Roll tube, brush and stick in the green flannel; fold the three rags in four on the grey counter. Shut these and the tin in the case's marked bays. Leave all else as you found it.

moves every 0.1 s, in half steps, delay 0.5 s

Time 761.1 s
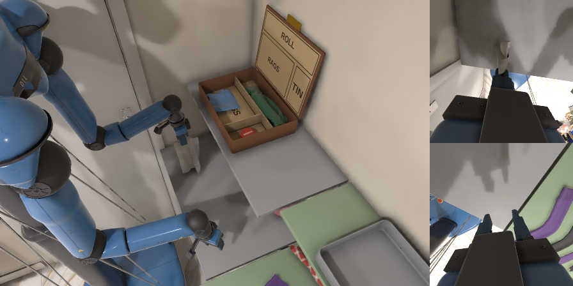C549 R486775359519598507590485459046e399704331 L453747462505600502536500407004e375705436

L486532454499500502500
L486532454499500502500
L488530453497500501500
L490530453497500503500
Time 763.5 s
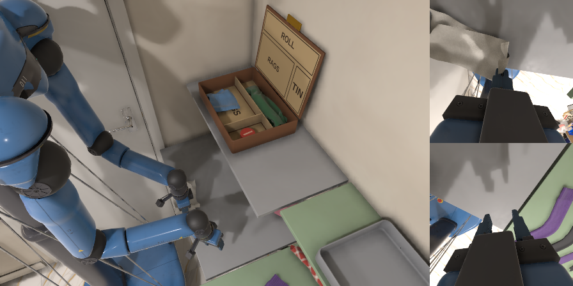C549 R486775358519598507590485459046e399704331 L453786400500600500536500407004e382704429

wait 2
L497494507
L493486517498502499500
R500498500 L490482526494502498500
L488480532494502498500
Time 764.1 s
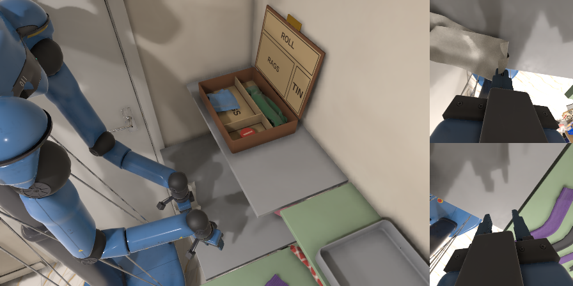C549 R486774359519598507590485459046e399704331 L454786399500600500536500407004e384703428

L487482534495502496500
L489488534495504496500
L489494534493504497500
L488498536491504496500
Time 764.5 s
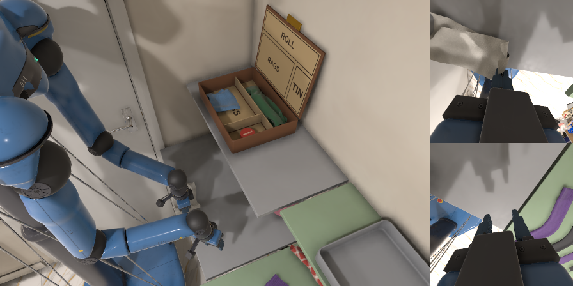C549 R486775358519598508590485459046e399704331 L453784401500600499535499406004e382704429

L490502537489504496500
L490506537487504495500
L488508536488502493500
L488508536490502494500
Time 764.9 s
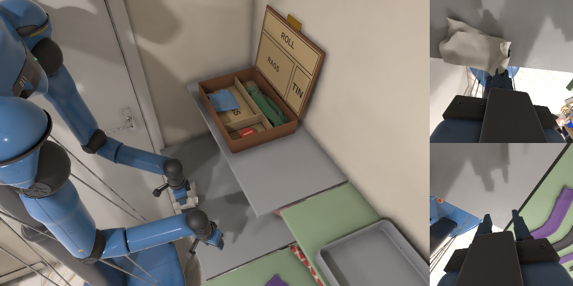C549 R486774359519598507590485459046e399704331 L451781408503600494533493406004e375705433

L488508536489504496500
L491510533490504494500
L491514533491504495500
L491518533491502496500
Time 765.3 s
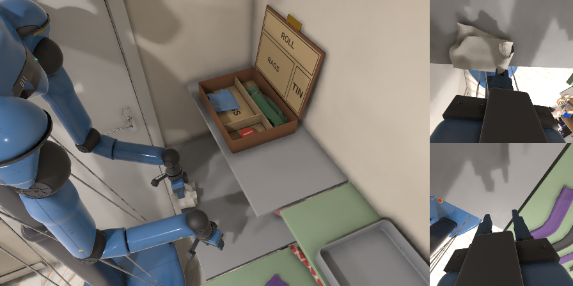C549 R486774358519598507590485459046e399704331 L448781417506599484530483406004e368705434

R500500500 L492520531491502496500
L493522529491502495500
L492524525491502495500
L494522521493502497500
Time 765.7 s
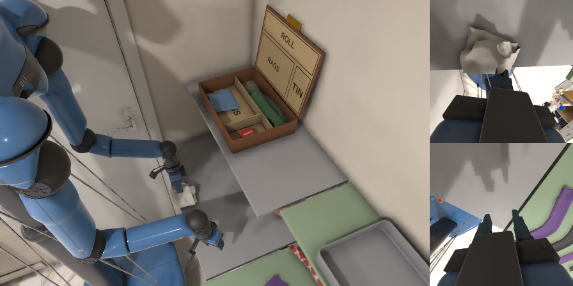C549 R486774358519598507590485459046e399704331 L446784424510597476526474407004e364705434

L496516516494502498500
L496512511
L498506506
hold
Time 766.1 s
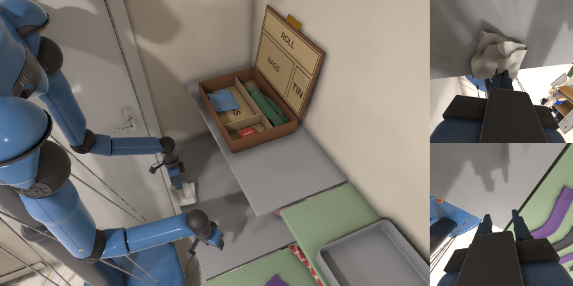C549 R486774358519598507590485459046e399704331 L444788431513594469524467409004e364705433

hold
L497500503498500499500
L493502506496500499500
L493504508496500499500
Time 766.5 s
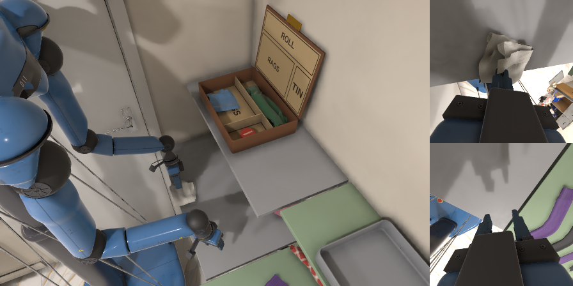C549 R486774358519598507590485459046e399704331 L443792434514593466522463410004e365705433

L493502508496500499500
L493502508496502499500
L491502507
L496500505498500499500
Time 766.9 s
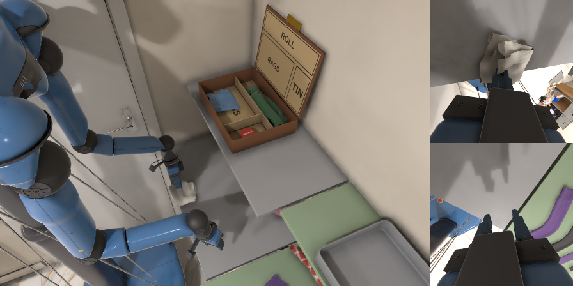C549 R486774358519598507590485459046e399704331 L443792435514593465522463410004e365705433

hold
hold
hold
L499502504500500500510
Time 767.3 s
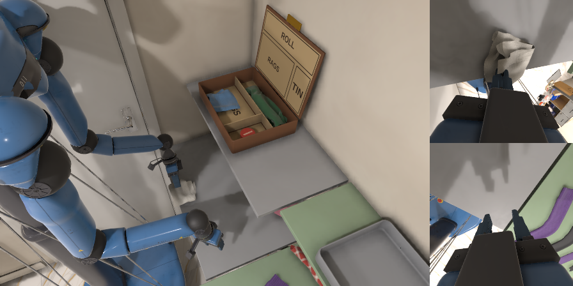C549 R486774358519598507590485459046e399704331 L441793437515591462521460411004e365705433

L497504507500500500521
L496504511
L496502511500500500533
L496502509
L496504509
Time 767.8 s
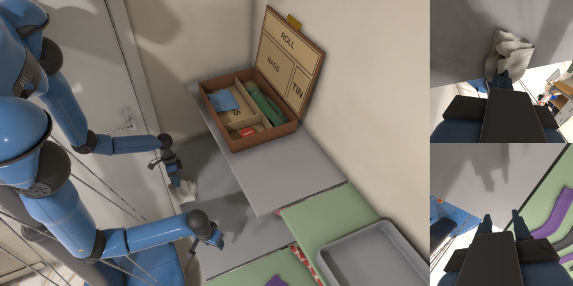C549 R486774358519598507590485459046e399704331 L441793437515591462521459411004e365705433

hold
L499500502
hold
hold
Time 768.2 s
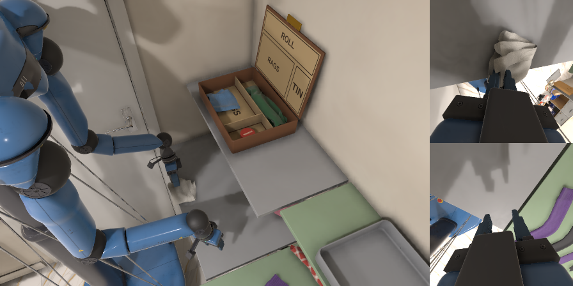C549 R486774358519598507590485459046e399704331 L440794439515591462521459411021e365705433

L497486507504502500506
L494472515507502498518
L493464519510504497500
L492462516513506499517
L494468510517514496500
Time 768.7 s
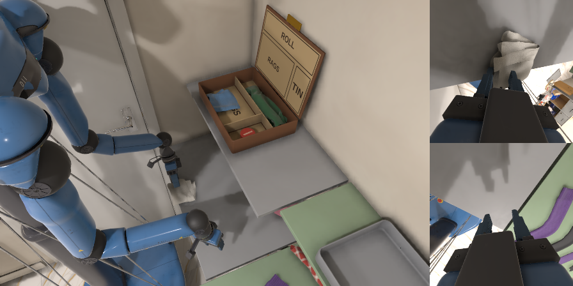C549 R486774358519598507590485459046e399704331 L440794440515591462521459411037e366705433

L495478502518522492503
L495484496519526490500
L495486492519528490500
L494486489519528490500
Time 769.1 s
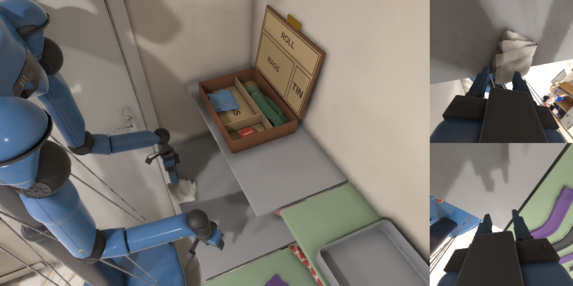C549 R486774358519598507590485459046e399704331 L439788444515593467518465408058e362705431

L490488487521528491505
L488490487521528491500
L489492485519528490503
L489494483519528490500
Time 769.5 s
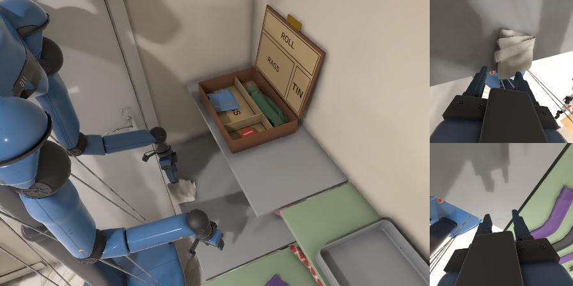C549 R486774358519598507590485459046e399704331 L437783444516596478501478403061e357704429

L491494484519526490500
L491496484519526490500
L491498484520528493503
L492498486520528493500
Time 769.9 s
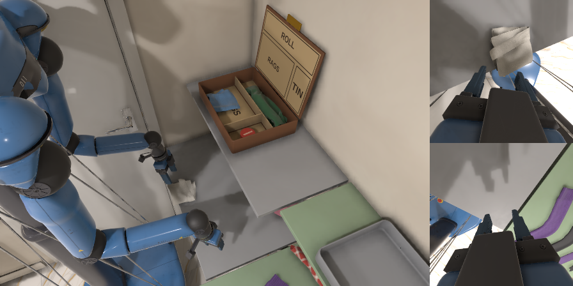C549 R486774358519598507590485459046e399704331 L435780441520597489478494403069e349703429

L492500486520528493500
L493500484518528492500
L491500484518528492500
L493502484521526491500
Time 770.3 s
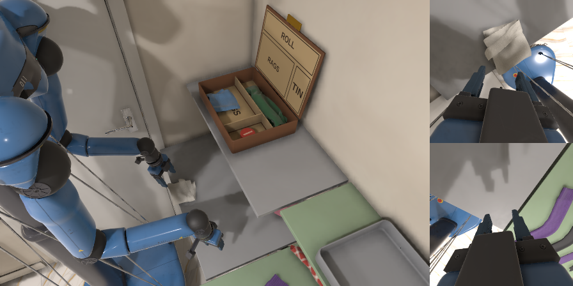C549 R486774358519598507590485459046e399704331 L433779437525597499459510409072e342701432

L493502484521526491503
L491504484520528493500
L493506484520528493500
L493506484517524494500
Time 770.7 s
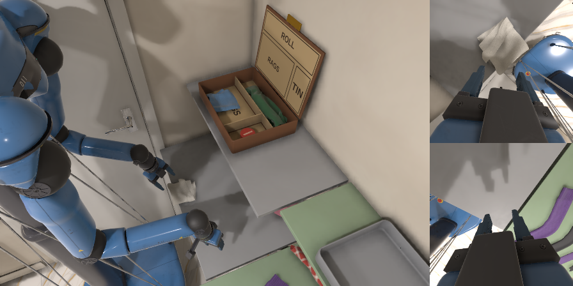C549 R486774358519598507590485459046e399704331 L431779434531595507441525423072e338699437

L495504485515520495500
L495504490510516495500
L497504492508512497500
hold
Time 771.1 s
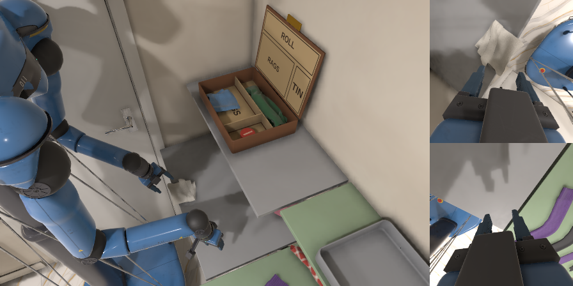C549 R486774358519598507590485459046e399704331 L430780430540591515429541442072e336698444

hold
hold
L503508499503500499497
L504520495504502500493
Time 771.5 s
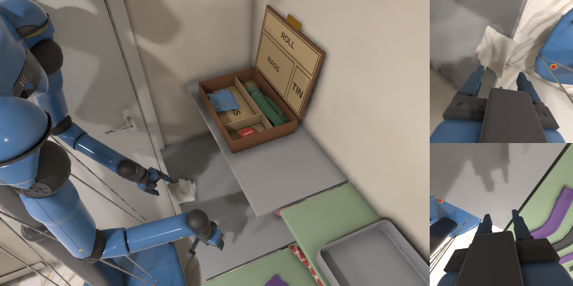C549 R486774358519598507590485459046e399704331 L429781428546587518424549457075e337698450

L507530494504502500500
L510534495507502498494
L515536495508502497500
L517536496507502494500
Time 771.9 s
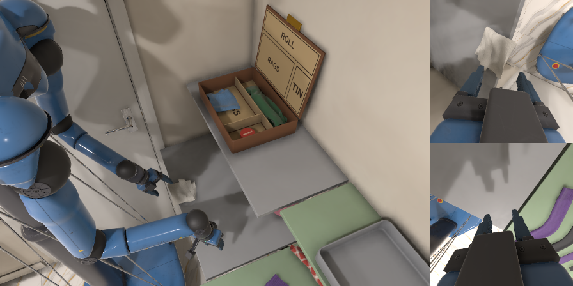C549 R486774358519598507590485459046e399704331 L429782427546587518423550459075e337697451

L517534500505502491500
L519532501507504488500
L522532504508504486500
L524532505505502487497
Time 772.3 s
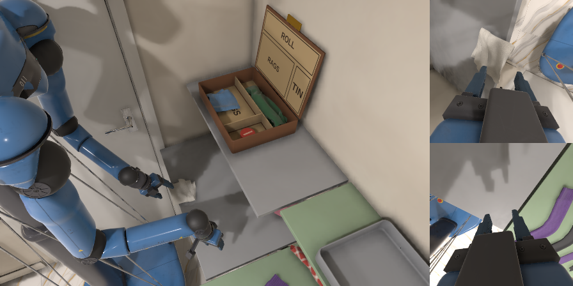C549 R486774358519598507590485459046e399704331 L431789426548585522423552463063e342699450

L519528505504502489500
L513524505504502489500
L507520503503502493500
L504514501
